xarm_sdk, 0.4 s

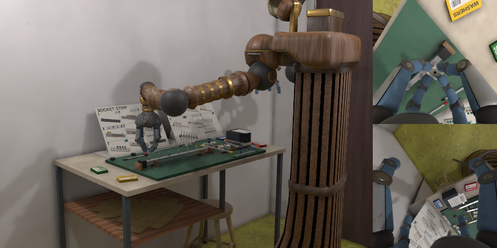R 450 -677 318, 0 0 -100, 0 100 0, 195, tips 0 -110 179, 109 0 179, 0 109 179, -109 0 179. L 597 385 113, 0 0 -100, 25 97 0, 23, tips 0 22 178, 23 1 178, 0 -21 178, -23 1 179. Base. Camera -612 1918 573, 53 -83 -17, -84 -54 0
right.set_servo_cartesian([450.4, -677.3, 318.1, 179.9, -0.1, 180.0])
right.set_gripper_position(850)
right.move_thumb(0.0, -109.6, 178.9)
right.move_index(109.4, 0.0, 179.0)
right.move_middle(0.0, 109.4, 179.0)
right.move_ring(-109.4, 0.0, 179.0)
left.set_servo_cartesian([597.3, 384.6, 113.4, 179.9, 0.2, 165.5])
left.set_gripper_position(99)
left.move_thumb(0.0, 21.6, 178.3)
left.move_index(22.7, 0.5, 178.5)
left.move_middle(-0.1, -20.8, 177.6)
left.move_ring(-23.0, 0.6, 178.5)
base.move(0.0, 0.0, 0.0)

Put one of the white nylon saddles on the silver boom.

right.set_servo_cartesian([450.1, -677.1, 318.3, 179.9, 0.0, 180.0])
left.set_servo_cartesian([596.7, 385.0, 103.2, 179.9, 0.0, 164.6])
left.set_gripper_position(36)
left.move_thumb(0.0, 12.1, 173.7)
left.move_index(4.8, 1.0, 168.6)
left.move_middle(-0.1, -8.7, 171.5)
left.move_ring(-4.1, 1.0, 168.5)
base.move(0.0, -0.1, 0.0)
